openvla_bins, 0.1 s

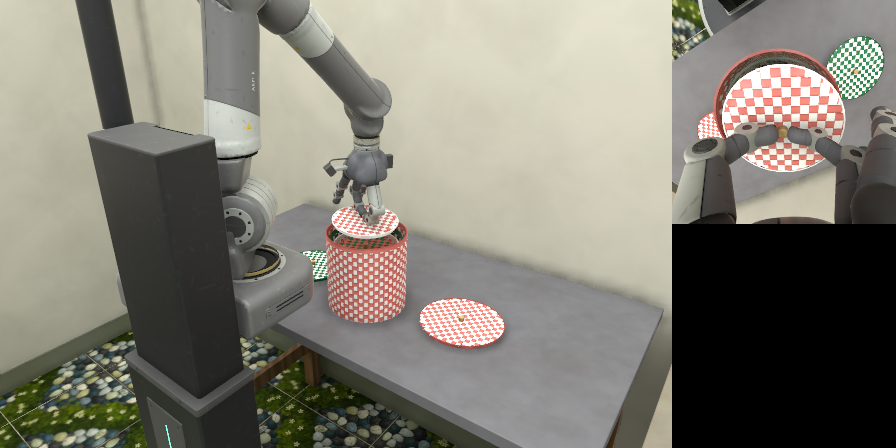R 70 -15 1228, 1 89 46, -35 -43 84, 10, tips 0 -19 158, 30 115 165, 0 14 160, -30 115 165. Base. Camera 718, -3 -91 -41

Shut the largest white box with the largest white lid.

128 135 131 128 128 128 0 128 128 128 128 128 128 128 128 128 128 128 128 128 128 128
